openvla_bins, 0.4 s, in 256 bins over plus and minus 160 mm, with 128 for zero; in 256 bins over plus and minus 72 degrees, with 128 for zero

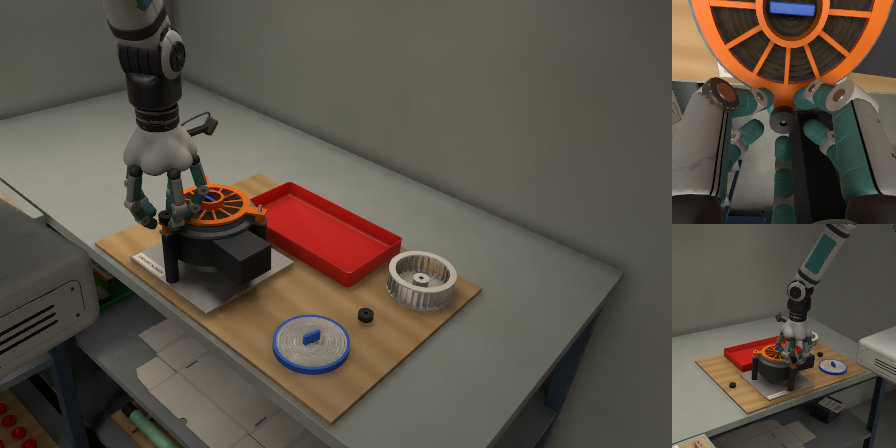R -264 -17 928, -7 84 53, -2 53 -85, 40, tips 0 -28 147, 26 -8 147, 16 22 147, -17 23 147, -27 -9 147. Base. Camera 652, 7 -84 -53

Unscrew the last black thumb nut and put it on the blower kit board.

128 128 128 128 128 128 36 128 134 128 121 130 128 124 123 128 133 121 128 135 130 128 128 128 128
